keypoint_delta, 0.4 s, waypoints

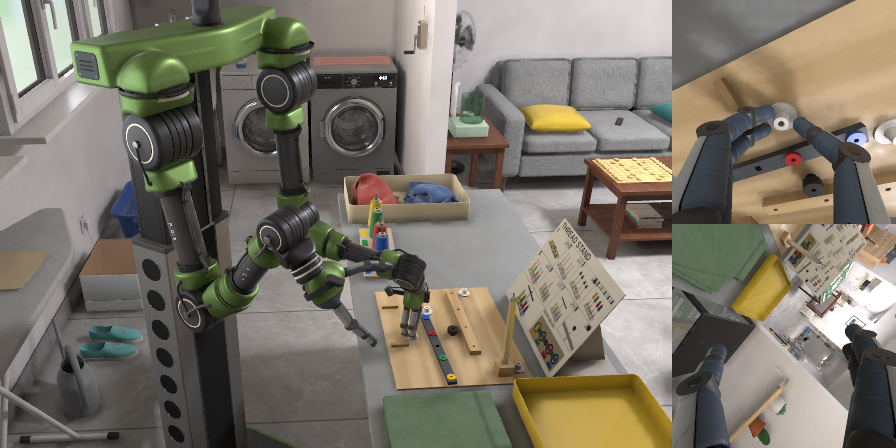R 75 702 1060, 84 50 22, 19 -65 74, 126, tips 0 -75 146, 12 74 147, -12 74 147. L 212 1105 1528, -2 100 -3, 40 4 92, 22, tips 0 19 144, 12 -19 146, -12 -21 146. Base. Camera 1932, 0 45 89, 100 0 0

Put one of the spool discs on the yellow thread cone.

R500500500i500500500m500500500 L500500500497500494501501504t500498501i500503500m500505500 B500500500
